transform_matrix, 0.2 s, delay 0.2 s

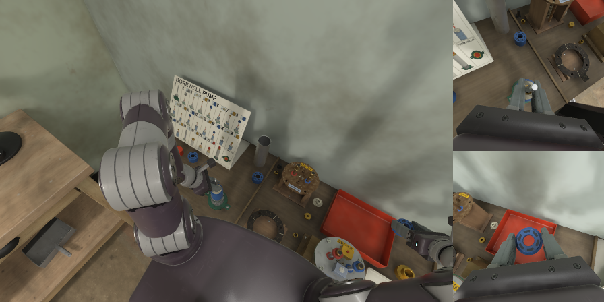R 410 -436 215, 65 21 -73, 32 -95 2, 51. L 309 206 157, 38 -45 -81, -76 -64 0, 18. Base. Head 24 56. Camera 5 28 924, 51 23 -83, 41 -91 0
right matrix: 0.687 0.324 0.651 0.410 0.247 -0.946 0.210 -0.436 0.684 0.016 -0.729 0.215; gripper: 0.051
left matrix: 0.523 -0.765 0.376 0.309 -0.617 -0.644 -0.452 0.206 0.588 0.005 -0.809 0.157; gripper: 0.018
base: 0.000 0.000 0.000
head: 0.419 0.977

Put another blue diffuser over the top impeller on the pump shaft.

right matrix: 0.683 0.338 0.647 0.409 0.254 -0.941 0.224 -0.426 0.684 0.012 -0.729 0.222; gripper: 0.047
left matrix: 0.528 -0.765 0.368 0.308 -0.620 -0.644 -0.448 0.206 0.580 0.008 -0.815 0.154; gripper: 0.014
